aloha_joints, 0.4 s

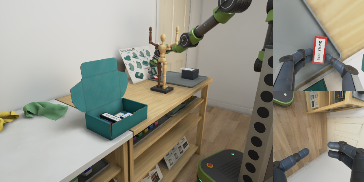R joints 79 -15 133 -2 -113 -100, 213 -468 99, 59 14 -79, 73 32 60, 42, tips 0 -30 129, 12 29 131, -12 29 130. L joints -2 50 30 -39 -79 -102, 710 271 26, -16 1 -99, 31 95 -4, 32, tips 0 25 146, 12 -24 146, -12 -24 147. Torso joints 638. Base. Camera -602 1168 436, 83 -45 -32, -48 -88 -1
[-0.030, 0.871, 0.525, -0.687, -1.376, -1.777, 0.25, 0.000, 0.025, 0.146, 0.012, -0.024, 0.146, -0.012, -0.024, 0.147, 1.380, -0.253, 2.324, -0.033, -1.979, -1.740, 0.33, 0.000, -0.030, 0.129, 0.012, 0.029, 0.131, -0.012, 0.029, 0.130, 0.638, 0.000, 0.000, 0.000]

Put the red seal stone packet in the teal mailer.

[-0.031, 0.869, 0.530, -0.687, -1.379, -1.780, 0.08, 0.000, 0.008, 0.141, 0.012, -0.012, 0.144, -0.012, -0.011, 0.143, 1.381, -0.253, 2.324, -0.033, -1.979, -1.740, 0.33, 0.000, -0.030, 0.129, 0.012, 0.030, 0.131, -0.012, 0.029, 0.130, 0.638, 0.000, 0.000, 0.000]
